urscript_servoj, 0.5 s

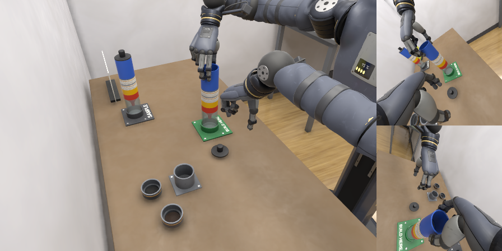R joints 52 77 -34 119 97 -73 -8, 449 -294 234, 0 0 -100, 69 73 0, 52, tips 15 12 124, 24 79 126, 6 78 125, -10 42 56, -22 42 51. L joints 89 18 -86 102 87 -57 5, 447 -104 180, 0 0 -100, -18 98 0, 61, tips 15 -8 125, 23 -84 125, 6 -85 125, -10 -40 66, -21 -40 59. Torso joints 680. Camera 781 387 630, -27 -73 -63, -92 38 -5
servoj([0.9111, 1.3497, -0.6000, 2.0765, 1.6989, -1.2753, -0.1430]) # right
rq_move(117) # right
set_thumb([0.015, 0.012, 0.124]) # right
set_index([0.024, 0.079, 0.126]) # right
set_middle([0.006, 0.078, 0.125]) # right
set_ring([-0.010, 0.042, 0.056]) # right
set_little([-0.022, 0.042, 0.051]) # right
servoj([1.5547, 0.3097, -1.5088, 1.7746, 1.5161, -0.9875, 0.0867]) # left
rq_move(92) # left
set_thumb([0.015, -0.008, 0.125]) # left
set_index([0.023, -0.084, 0.125]) # left
set_middle([0.006, -0.085, 0.125]) # left
set_ring([-0.010, -0.040, 0.066]) # left
set_little([-0.021, -0.040, 0.059]) # left
set_torso([0.680])

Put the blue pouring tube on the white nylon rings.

servoj([0.9365, 1.3347, -0.5895, 2.0612, 1.7194, -1.3124, -0.1592]) # right
rq_move(72) # right
set_thumb([0.015, 0.003, 0.124]) # right
set_index([0.024, 0.090, 0.126]) # right
set_middle([0.006, 0.090, 0.125]) # right
set_ring([-0.010, 0.041, 0.058]) # right
set_little([-0.022, 0.042, 0.054]) # right
servoj([1.5622, 0.3025, -1.5152, 1.7802, 1.4823, -0.9862, 0.1546]) # left
rq_move(158) # left
set_thumb([0.015, -0.021, 0.125]) # left
set_index([0.024, -0.071, 0.125]) # left
set_middle([0.006, -0.071, 0.125]) # left
